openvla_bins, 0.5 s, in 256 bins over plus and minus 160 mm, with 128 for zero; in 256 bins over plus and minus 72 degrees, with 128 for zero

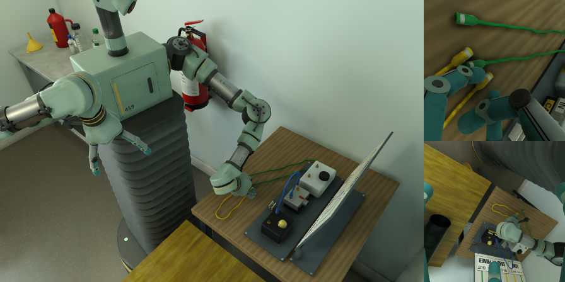R -253 21 885, 12 52 85, 60 -72 35, 142, tips 0 -82 147, 71 41 147, -71 41 147. L 156 182 1327, 49 17 85, 46 -88 -9, 31, tips 0 -29 102, 18 -11 147, -18 -11 147. Base. Camera 1890, -4 -72 -69

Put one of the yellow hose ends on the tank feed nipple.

128 128 128 128 128 128 255 128 128 128 128 128 128 128 128 128 128 134 132 128 127 127 55 128 128 128 128 128 128 128 128 128 128 128 128
